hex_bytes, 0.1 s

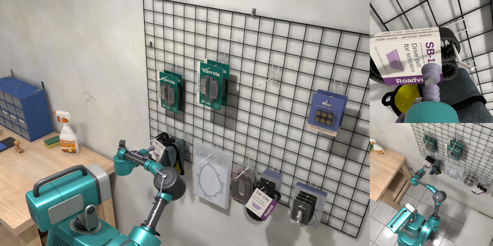R -137 841 1270, 59 6 81, 20 -98 -7, 40. Camera 2042, 0 49 87, 100 0 0

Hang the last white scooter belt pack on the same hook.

75E82875B800800800000
